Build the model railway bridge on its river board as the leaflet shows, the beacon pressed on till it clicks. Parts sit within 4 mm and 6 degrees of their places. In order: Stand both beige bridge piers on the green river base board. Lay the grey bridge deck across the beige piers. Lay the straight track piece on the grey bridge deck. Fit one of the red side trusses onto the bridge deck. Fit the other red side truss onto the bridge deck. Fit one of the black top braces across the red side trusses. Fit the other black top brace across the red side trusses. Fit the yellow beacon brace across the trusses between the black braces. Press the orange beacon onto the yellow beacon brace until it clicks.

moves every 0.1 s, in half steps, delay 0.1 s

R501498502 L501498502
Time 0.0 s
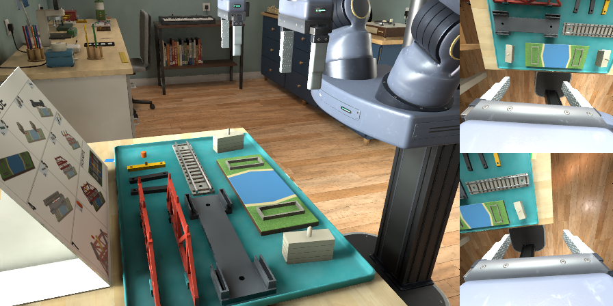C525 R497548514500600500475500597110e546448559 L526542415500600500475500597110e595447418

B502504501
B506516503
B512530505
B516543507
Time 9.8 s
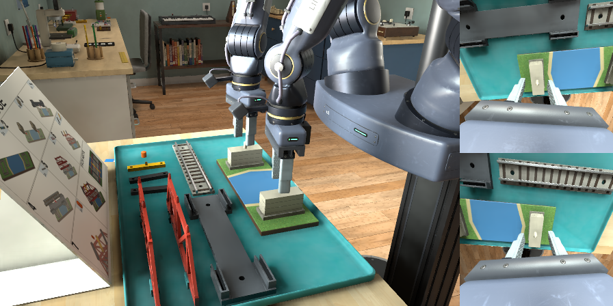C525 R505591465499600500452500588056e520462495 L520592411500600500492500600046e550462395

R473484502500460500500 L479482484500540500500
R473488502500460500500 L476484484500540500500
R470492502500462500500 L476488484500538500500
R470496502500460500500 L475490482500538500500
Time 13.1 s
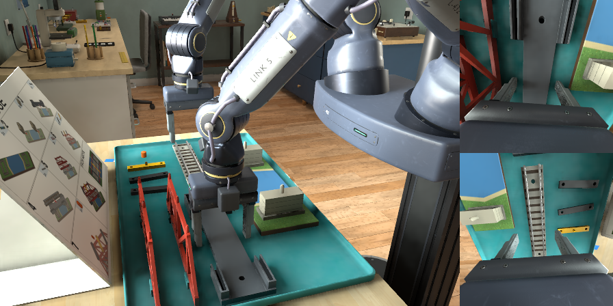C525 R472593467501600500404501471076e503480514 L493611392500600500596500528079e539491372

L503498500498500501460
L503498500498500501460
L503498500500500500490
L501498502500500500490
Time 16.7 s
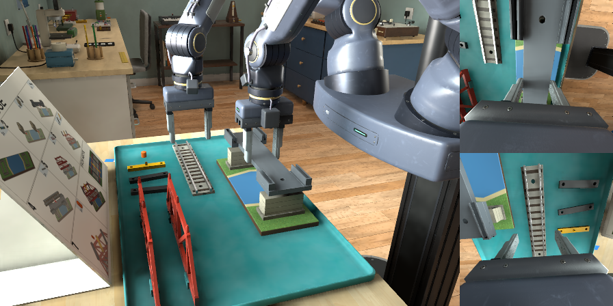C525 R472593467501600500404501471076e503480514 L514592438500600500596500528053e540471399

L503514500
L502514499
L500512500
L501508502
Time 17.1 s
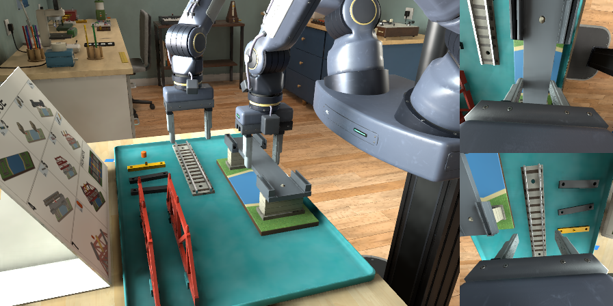C525 R472593467501600500404501471076e503480514 L514596438500600500596500528053e539473401

L503502500
hold
hold
L502500499498500501517
hold
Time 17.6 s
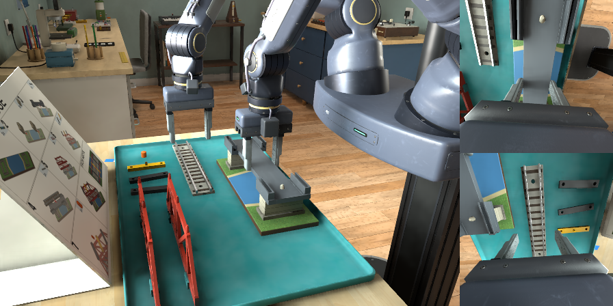C525 R472593467501600500404501471076e503480514 L514597438500600500596500528053e538473401

hold
hold
hold
hold
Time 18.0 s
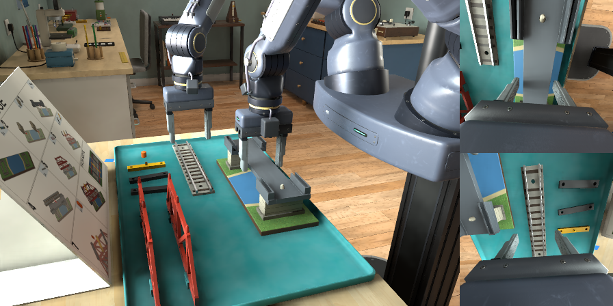C525 R472593467501600500404501471076e503480514 L514597438500600499596500528070e538473402

hold
hold
R502512499 L500484497
R500530497 L495466491
R502550499 L476456468
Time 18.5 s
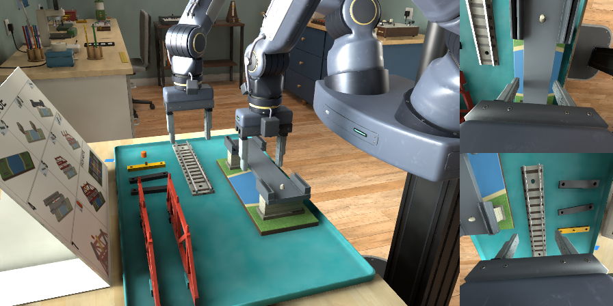C525 R472594467501600500404501471076e503480513 L514596438500600499596500528070e539473401

R502566499 L456456441500500500460
R502562499500502503500 L444464424
R503550500500502503460 L438470416
R503528500498500501460 L436476418
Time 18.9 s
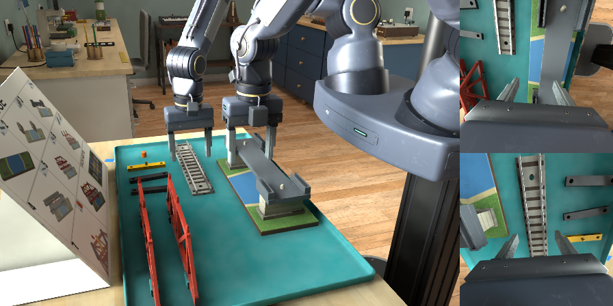C525 R472606466500600500404500471076e499488510 L505587427500600499596500528070e543471391

R501514502500500500460 L436480418501500502500
R500506500 L434478415
R502500499500500500460 L437480415e498530457
R503498500500500500460 L438482416
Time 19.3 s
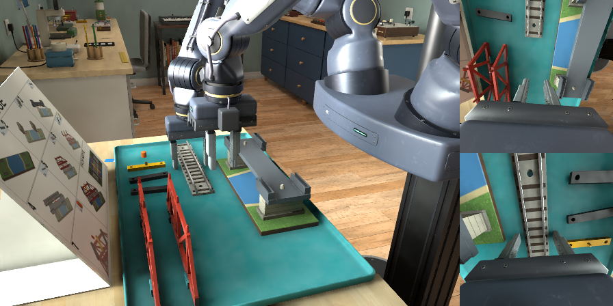C525 R472611466500600500404500472060e497491508 L491582409500600500596500528030e545474380

R501498502500500500460 L438484419500498500500
R501498502500500500490 L444490427
R500498500500500500490 L458500444
R503498500500500500490 L476512468
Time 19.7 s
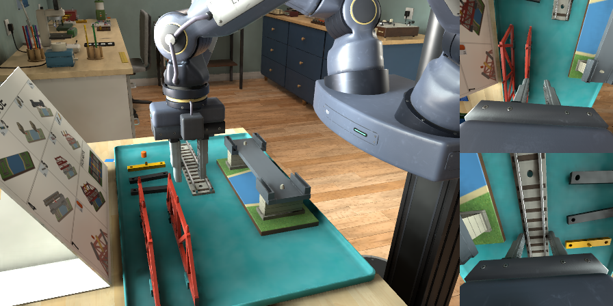C525 R472611466500600500404500471049e497491508 L478580392500600501596500529030e544481374

R503498500 L490518488
hold
L502502499
hold
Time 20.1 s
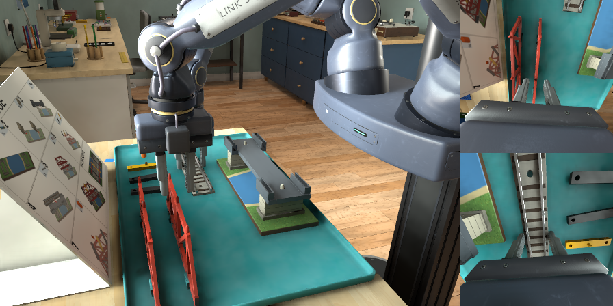C525 R472611466500600500404500472049e497491508 L474582387500600501596500529030e542485373

hold
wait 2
R501482502
R503462500
R506434498
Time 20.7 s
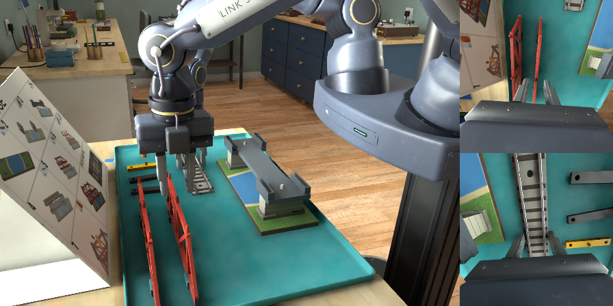C525 R472610466500600500404500471049e498490509 L475583387500600500596500529030e542485373

R512414493e526450522
R530410480
R548420467500500500500
R570442452
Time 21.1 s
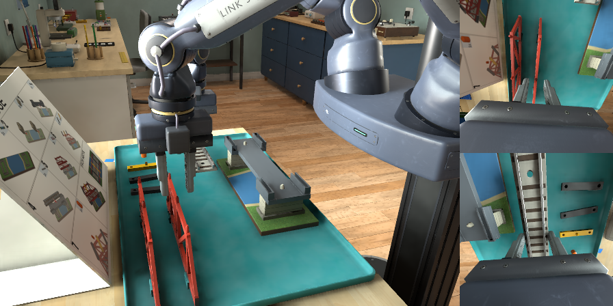C525 R475594465500600500404500472049e503479512 L475582387500600500596500529030e542485373

R583464443
R589484441
R589492441
R591498440
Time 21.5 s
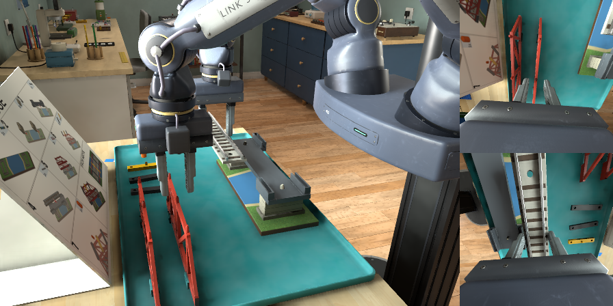C525 R491585453500600500404500472049e510471505 L475582387500600500596500529030e542485373

R587502442
R577508451
R560512460
R538518476
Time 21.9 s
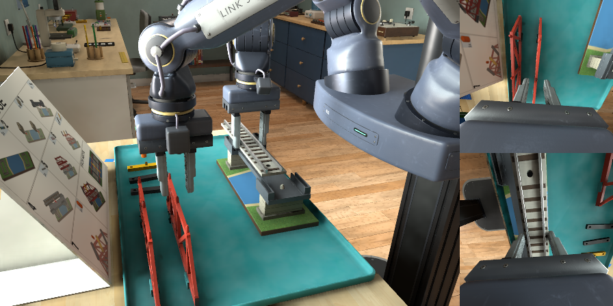C525 R509586441500600500404500472049e514468493 L475582387500600500596500529030e542485373

R518520490
R504514499
R501506502
hold
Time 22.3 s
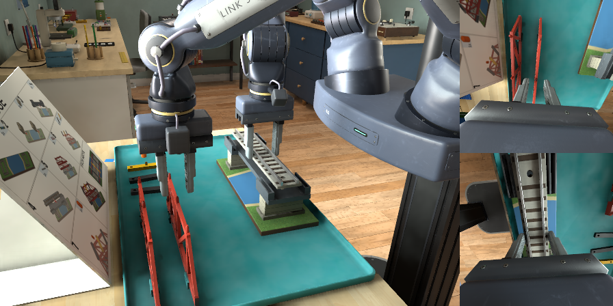C525 R514590438500600500404500472049e514470487 L475583387500600500596500529030e542485373

hold
hold
R501502502
R501506502
R501510502
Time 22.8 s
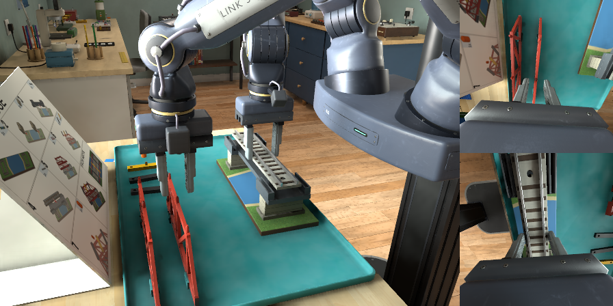C525 R514590438500600500404500471049e514470487 L475582387500600500596500529030e542485373

R501512502
R501514502
R501512502
R501508502
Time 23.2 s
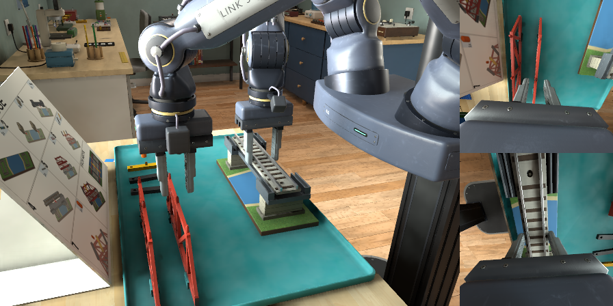C525 R514593438500600500404500471049e513472485 L475582387500600500596500529030e542485373

hold
hold
R501500502498500501517
hold
hold
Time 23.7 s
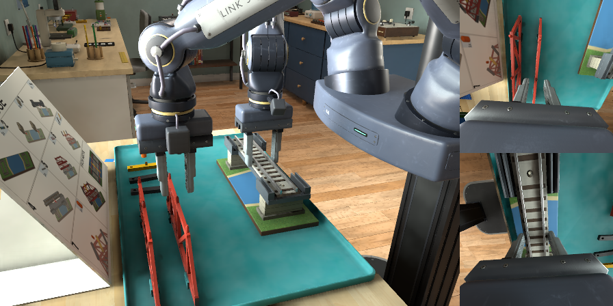C525 R514594438500600500404500471049e513472485 L475582387500600500596500529030e542485373

R501500502500500500500
hold
hold
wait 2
R503482500 L501510502
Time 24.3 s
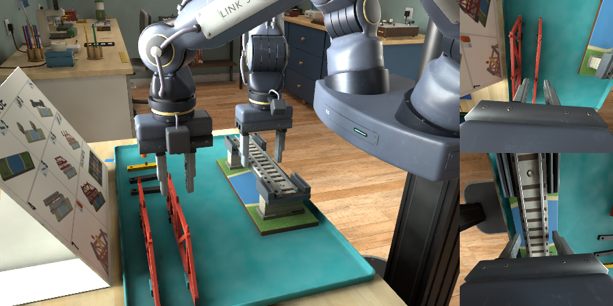C525 R514594438500600500404500471066e513472485 L475583387500600500596500529030e542485373

R500466500500502500500 L500522503
R491454502500510500500 L501538504
R481452505500518500472 L501548502
R465462508500526500500 L503548500
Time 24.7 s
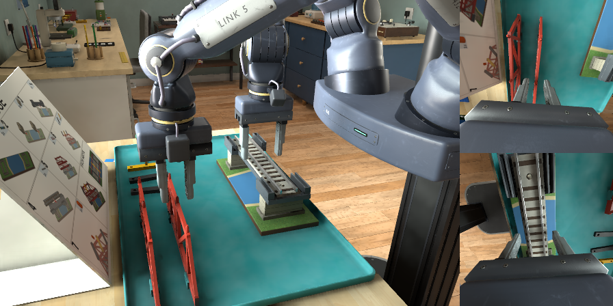C525 R513589438500600500403500474066e515469488 L474587388500600500596500529030e540487373

R449482511500534500500 L503536500500500500470
R443500513500538500500 L501520502
R445508512500536500500 L500510500
R445514512501536502500e480522507
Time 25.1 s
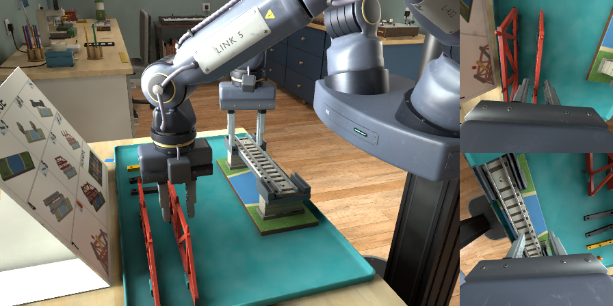C525 R503584440500600500400500497040e514468493 L474595387500600500596500529030e538492373

R445516512501536502500e480524504
R445518512500536500500
R445520512500536500500 L503498503
R445520512498538501500
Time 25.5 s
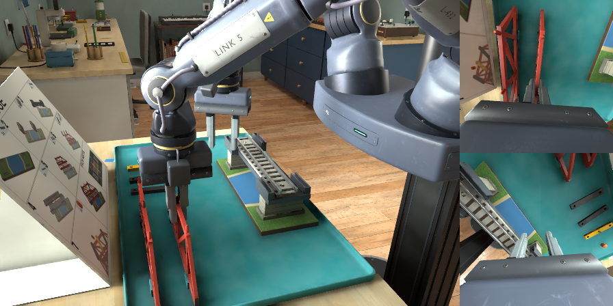C525 R491587442500600500403500524038e511473493 L474596387500600500596500529005e538493373

R447518511498536501500
R446518514500536500500
R446518514500536500500
R445518512501538502500
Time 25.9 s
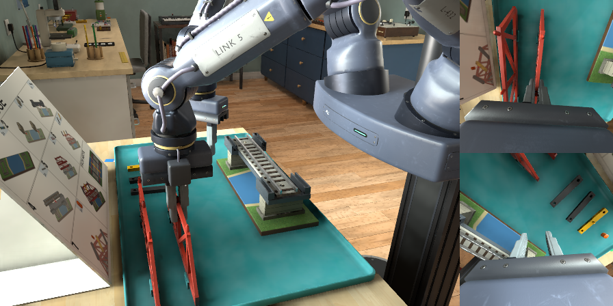C525 R479592445500600500413500549038e507478493 L474596388500600500596500529005e538492373

R447520511500536503500
R447520511498536501500
R445518512500536500500
R447518511500536500500
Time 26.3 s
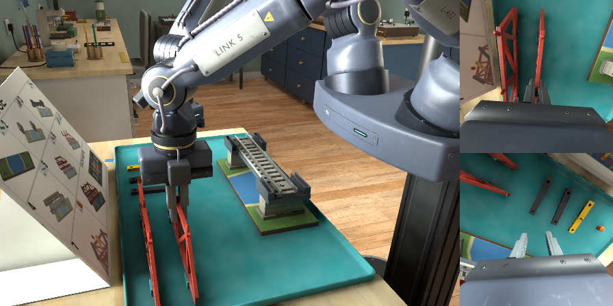C525 R467596447500600500429500571038e503484492 L474596388500600500596500529005e538492373

R445518512500538500500
R448518512500534500500
R451518510498530501500
R462514508500522503500
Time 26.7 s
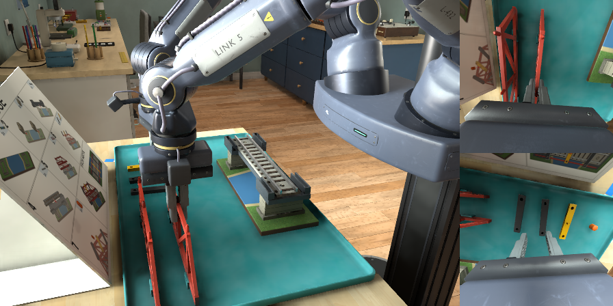C525 R455600449501600500451500587038e500492490 L474596388500600500596500529005e538492373

R475508508501514502500
R487502503
hold
R502498499498500501500
